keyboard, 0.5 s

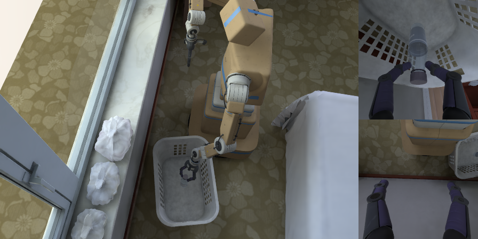R 133 1536 1165, 3 100 -1, -16 0 -99, 126, tips 0 -74 146, 0 74 147. L 125 1979 535, -29 87 -40, 81 0 -59, 29, tips 0 23 146, 0 -22 146. Camera 2261, 4 90 43, 100 -4 0

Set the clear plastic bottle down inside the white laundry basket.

R> f44 L> f44 x15
